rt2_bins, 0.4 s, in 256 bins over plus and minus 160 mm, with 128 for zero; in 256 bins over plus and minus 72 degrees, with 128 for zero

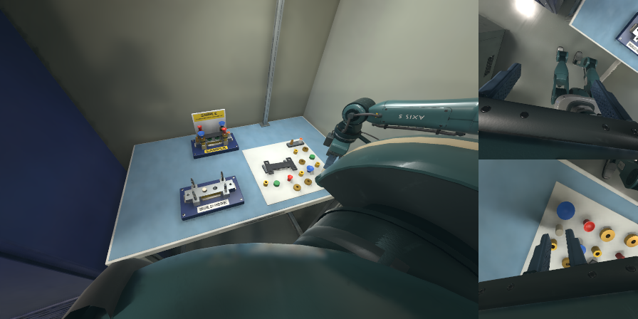R 240 -542 51, 0 -1 -100, -35 94 -1, 24. L 300 217 337, 0 0 -100, 0 -100 0, 110. Base. Head -34 46. Camera 96 -46 479, 58 -40 -71, -57 -82 0

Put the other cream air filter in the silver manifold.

0 128 129 114 128 128 128 199 128 128 128 128 128 128 0 128 128 128 128 128
